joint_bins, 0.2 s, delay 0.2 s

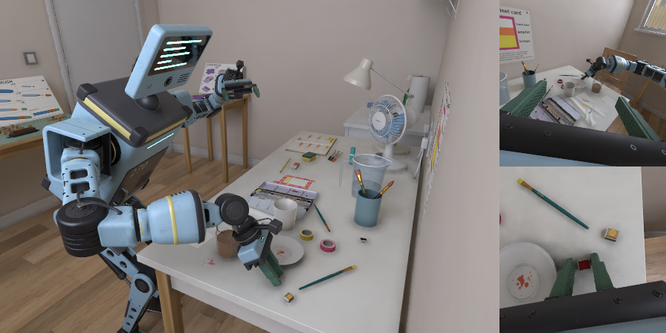R joints 116 52 -82 91 -118 63 41, 687 -326 16, 54 3 -84, 5 -100 0, 27. L joints 48 82 25 133 -51 45 -20, 418 236 342, 48 -86 -19, -88 -48 -6, 110. Torso joints 243. Base. Camera 809 -936 573, -27 88 -39, 96 29 -1

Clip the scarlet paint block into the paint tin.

128 128 128 128 128 128 128 37 128 128 128 128 128 128 128 255 128 128 128 128
